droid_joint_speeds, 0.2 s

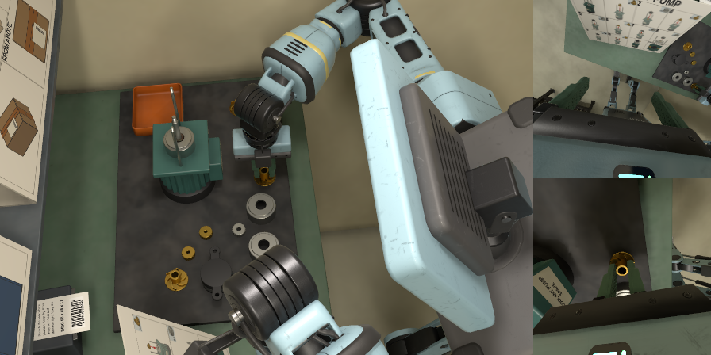R joints -19 89 39 128 -96 83 -43, 353 -424 46, -1 0 -100, -99 16 0, 19. L joints 161 23 -86 78 127 -115 65, 442 121 460, 0 0 -100, 0 -100 0, 110. Torso joints 375. Base. Camera 488 421 1337, -9 -54 -84, -98 22 -4

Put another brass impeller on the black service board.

[-0.05, 0.02, -0.08, -0.02, -0.06, -0.11, 0.01, 0.92, 0.00, 0.00, 0.00, 0.00, 0.00, 0.00, 0.00, 0.00, 0.000, 0.000, 0.000, 0.00]
